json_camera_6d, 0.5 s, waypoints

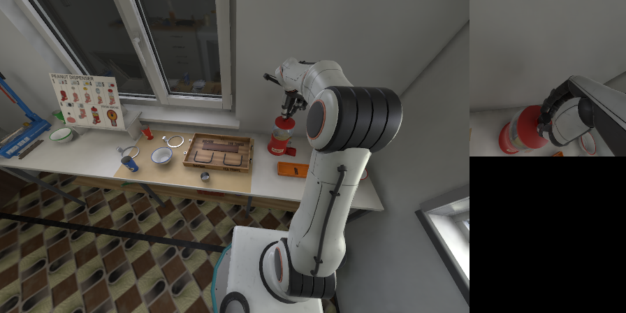R 287 -232 846, 0 62 79, 73 -53 42, 23, tips 22 42 177, 33 86 178, 9 86 178, -14 61 79, -31 60 72. Base. Camera 1589, 0 -62 -79
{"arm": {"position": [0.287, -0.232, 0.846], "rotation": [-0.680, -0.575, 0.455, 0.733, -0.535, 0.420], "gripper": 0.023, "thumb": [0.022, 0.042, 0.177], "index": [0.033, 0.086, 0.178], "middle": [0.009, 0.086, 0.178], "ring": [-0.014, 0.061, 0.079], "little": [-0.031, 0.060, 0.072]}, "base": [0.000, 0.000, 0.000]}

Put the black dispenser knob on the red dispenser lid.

{"arm": {"position": [0.287, -0.229, 0.849], "rotation": [-0.630, -0.608, 0.482, 0.776, -0.495, 0.390], "gripper": 0.007, "thumb": [0.023, 0.055, 0.174], "index": [0.032, 0.080, 0.176], "middle": [0.008, 0.078, 0.175], "ring": [-0.014, 0.061, 0.079], "little": [-0.031, 0.060, 0.072]}, "base": [0.000, 0.000, 0.000]}
